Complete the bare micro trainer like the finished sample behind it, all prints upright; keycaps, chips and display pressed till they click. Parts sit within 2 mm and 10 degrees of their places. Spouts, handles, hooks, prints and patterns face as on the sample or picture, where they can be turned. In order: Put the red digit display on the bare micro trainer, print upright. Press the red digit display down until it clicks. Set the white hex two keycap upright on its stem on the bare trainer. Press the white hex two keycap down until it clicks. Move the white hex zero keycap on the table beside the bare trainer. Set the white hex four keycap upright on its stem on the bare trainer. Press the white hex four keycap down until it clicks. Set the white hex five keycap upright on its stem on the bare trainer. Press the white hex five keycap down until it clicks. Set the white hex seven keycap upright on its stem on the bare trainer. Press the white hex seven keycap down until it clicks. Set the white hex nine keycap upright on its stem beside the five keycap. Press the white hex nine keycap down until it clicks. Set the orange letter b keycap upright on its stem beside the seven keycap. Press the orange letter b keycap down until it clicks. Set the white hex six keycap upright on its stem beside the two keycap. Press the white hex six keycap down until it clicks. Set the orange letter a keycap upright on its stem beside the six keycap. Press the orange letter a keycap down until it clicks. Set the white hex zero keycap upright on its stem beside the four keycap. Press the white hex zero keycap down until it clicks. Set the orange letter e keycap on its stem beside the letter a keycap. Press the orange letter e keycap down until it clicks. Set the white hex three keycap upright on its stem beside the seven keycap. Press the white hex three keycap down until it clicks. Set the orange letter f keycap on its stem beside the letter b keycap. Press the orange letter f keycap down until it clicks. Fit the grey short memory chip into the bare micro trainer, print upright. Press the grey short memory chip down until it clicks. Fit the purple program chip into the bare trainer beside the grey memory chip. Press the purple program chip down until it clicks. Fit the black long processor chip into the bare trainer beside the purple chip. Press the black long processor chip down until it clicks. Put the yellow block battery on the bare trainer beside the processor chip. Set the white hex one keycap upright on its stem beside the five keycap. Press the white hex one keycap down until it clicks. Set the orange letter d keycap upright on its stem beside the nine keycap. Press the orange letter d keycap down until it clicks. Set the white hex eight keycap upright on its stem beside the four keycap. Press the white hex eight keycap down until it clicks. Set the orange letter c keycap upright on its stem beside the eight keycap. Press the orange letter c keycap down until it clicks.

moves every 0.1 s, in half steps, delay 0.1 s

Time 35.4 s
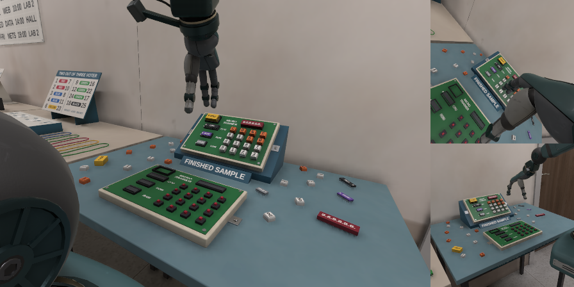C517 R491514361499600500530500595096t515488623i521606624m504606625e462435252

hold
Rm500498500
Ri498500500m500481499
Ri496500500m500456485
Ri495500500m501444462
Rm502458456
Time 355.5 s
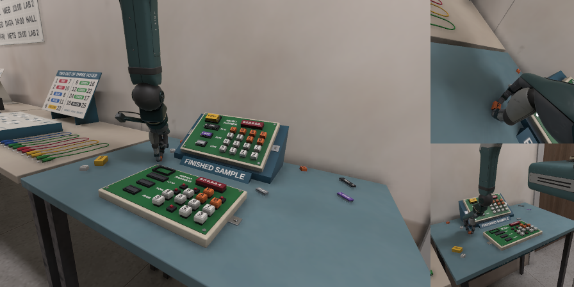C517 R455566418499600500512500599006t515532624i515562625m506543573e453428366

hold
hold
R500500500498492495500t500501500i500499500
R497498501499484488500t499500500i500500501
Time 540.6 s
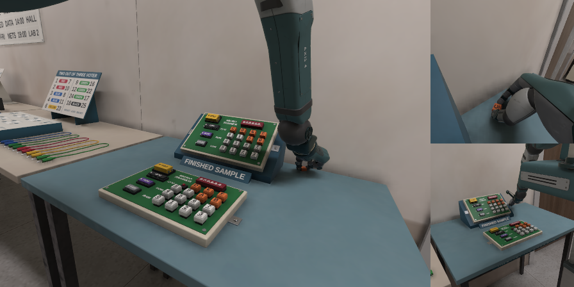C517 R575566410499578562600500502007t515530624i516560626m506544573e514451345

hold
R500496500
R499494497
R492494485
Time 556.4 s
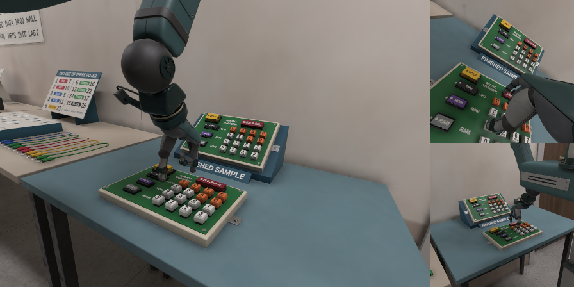C517 R479551358483599501564511576046t515510624i515596624m507544574e489415363

R532450544502472477500i500494500
R528470542502470477500
R520490532501476480500
R510500516501486489500
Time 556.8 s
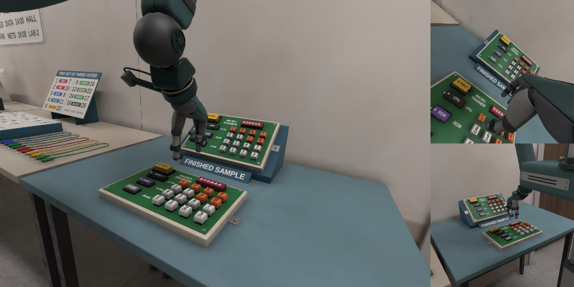C517 R485541365495600500553503585040t515509624i515585625m507544574e487402359

hold
hold
hold
hold
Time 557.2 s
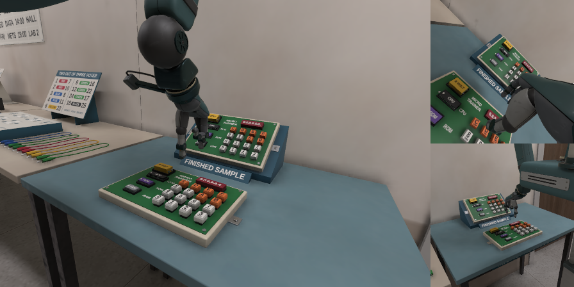C517 R487541367500600500547500588040t515509624i515584625m507544574e486403359

hold
hold
hold
hold
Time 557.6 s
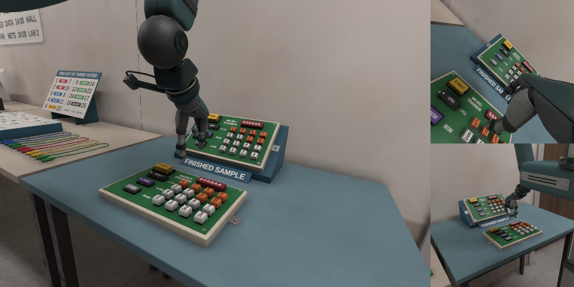C517 R487541367500600500548500588040t515509624i515584625m507544574e486403359

hold
hold
hold
hold
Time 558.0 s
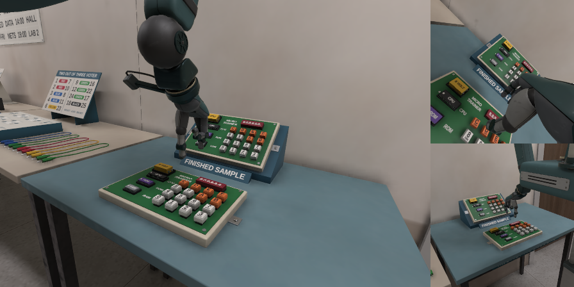C517 R487541367500600500548500588040t515509624i515584625m507544574e486403359

done
